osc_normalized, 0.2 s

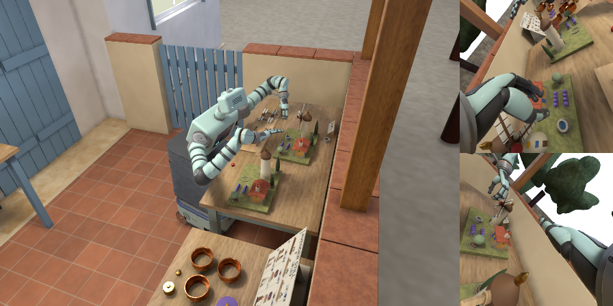R 566 -110 244, 22 42 -88, 41 78 47, 25, tips 47 87 63, 23 120 81, 4 129 85. L 473 228 201, 0 0 -100, -70 71 0, 23, tips 13 -21 104, 20 -57 106, 5 -57 105. Base. Camera 1211 -1339 1231, -47 64 -60, 82 57 -4

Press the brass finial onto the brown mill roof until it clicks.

[0.003, 0.004, -0.162, 0.000, 0.000, 0.000, 0.37, 0.000, 0.000, 0.000, 0.000, 0.000, 0.000, 0.000, 0.000, 0.000, 0.000, 0.000, 0.000, 0.000, 0.000, 0.000, 0.41, 0.000, 0.000, 0.000, 0.000, 0.000, 0.000, 0.000, 0.000, 0.000, 0.000, 0.000, 0.000]
